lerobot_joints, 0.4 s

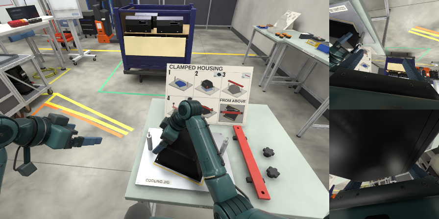R joints 25 -5 -10 94 24 -101 -43, 505 -57 76, 19 44 -88, -89 45 4, 108. L joints 19 25 -3 128 46 -98 -5, 460 191 209, 55 -40 -74, 59 81 0, 110. Torso joints 476. Base. Head -9 40. Camera 113 -13 564, 76 -12 -64, -15 -99 0
{"right_j1.pos": 25.1, "right_j2.pos": -4.8, "right_j3.pos": -9.7, "right_j4.pos": 93.6, "right_j5.pos": 23.7, "right_j6.pos": -101.1, "right_j7.pos": -43.3, "right_grip.pos": 98, "left_j1.pos": 19.1, "left_j2.pos": 24.8, "left_j3.pos": -3.3, "left_j4.pos": 128.3, "left_j5.pos": 45.8, "left_j6.pos": -98.0, "left_j7.pos": -5.1, "left_grip.pos": 100, "t1.pos": 475.6, "forward.pos": 0.0, "left.pos": 0.0, "turn_left.pos": 0.0, "pan.pos": -8.7, "tilt.pos": 39.5}

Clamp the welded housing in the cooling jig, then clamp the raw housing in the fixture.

{"right_j1.pos": 24.7, "right_j2.pos": -4.4, "right_j3.pos": -9.4, "right_j4.pos": 93.3, "right_j5.pos": 23.9, "right_j6.pos": -100.3, "right_j7.pos": -43.7, "right_grip.pos": 82, "left_j1.pos": 19.1, "left_j2.pos": 24.7, "left_j3.pos": -3.3, "left_j4.pos": 128.3, "left_j5.pos": 45.8, "left_j6.pos": -98.0, "left_j7.pos": -5.1, "left_grip.pos": 100, "t1.pos": 475.6, "forward.pos": -0.1, "left.pos": 0.1, "turn_left.pos": 0.0, "pan.pos": -8.7, "tilt.pos": 39.5}
